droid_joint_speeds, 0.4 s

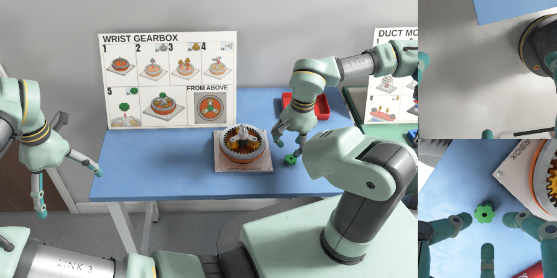R joints 116 38 -107 121 -101 95 -125, 406 -154 77, 0 0 -100, 100 -9 0, 43, tips 0 -30 146, 26 15 146, -26 15 146. L joints -15 124 18 101 -89 101 -102, 398 445 178, 0 0 -100, 0 -100 0, 142, tips 0 82 147, 71 -41 147, -71 -41 147. Torso joints 256. Camera -145 262 803, 65 -20 -73, -31 -95 -1

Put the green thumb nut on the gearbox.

[-0.03, 0.01, -0.02, 0.02, -0.03, -0.03, -0.03, 0.70, 0.000, 0.000, 0.000, 0.000, 0.000, 0.000, 0.000, 0.000, 0.000, 0.00, 0.00, 0.00, 0.00, 0.00, 0.00, 0.00, 0.00, 0.000, 0.000, 0.000, 0.000, 0.000, 0.000, 0.000, 0.000, 0.000, 0.000]
